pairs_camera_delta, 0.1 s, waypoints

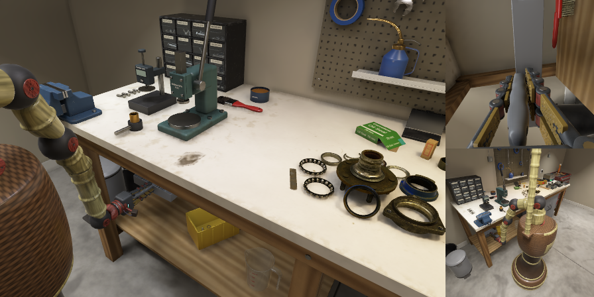R -362 189 1418, 51 -36 78, -12 87 48, 21. Camera 1380, 1 -86 -51

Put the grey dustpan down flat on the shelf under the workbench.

position x=-7 y=-2 z=+5 rotation rx=-1.5 ry=+0.9 rz=-3.8 grip=-21
